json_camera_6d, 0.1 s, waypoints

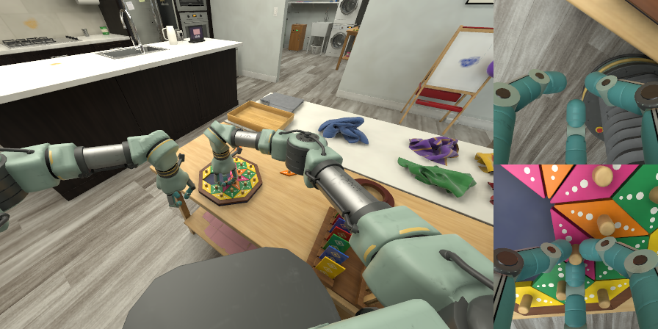R -87 73 725, 3 72 70, 32 66 -68, 9, tips 0 -13 146, 11 6 146, -11 6 147. L -236 119 611, -5 67 74, 90 -29 32, 20, tips 0 18 146, 16 -9 147, -16 -9 147. Base. Head -12 43. Camera 585, 0 -73 -68
{"right": {"position": [-0.087, 0.073, 0.725], "rotation": [0.947, -0.242, 0.213, 0.321, 0.656, -0.683], "gripper": 0.009, "thumb": [0.000, -0.013, 0.146], "index": [0.011, 0.006, 0.146], "middle": [-0.011, 0.006, 0.147]}, "left": {"position": [-0.236, 0.119, 0.611], "rotation": [-0.428, -0.684, 0.591, 0.902, -0.286, 0.323], "gripper": 0.020, "thumb": [0.000, 0.018, 0.146], "index": [0.016, -0.009, 0.147], "middle": [-0.016, -0.009, 0.147]}, "base": [0.000, 0.000, 0.000], "head": [-0.209, 0.749]}

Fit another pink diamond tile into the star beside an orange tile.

{"right": {"position": [-0.087, 0.075, 0.726], "rotation": [0.946, -0.242, 0.214, 0.322, 0.655, -0.684], "gripper": 0.010, "thumb": [0.000, -0.013, 0.146], "index": [0.012, 0.007, 0.146], "middle": [-0.012, 0.006, 0.147]}, "left": {"position": [-0.236, 0.119, 0.611], "rotation": [-0.428, -0.689, 0.585, 0.902, -0.283, 0.326], "gripper": 0.019, "thumb": [0.000, 0.017, 0.146], "index": [0.016, -0.008, 0.147], "middle": [-0.016, -0.008, 0.147]}, "base": [0.000, -0.001, 0.001], "head": [-0.208, 0.749]}
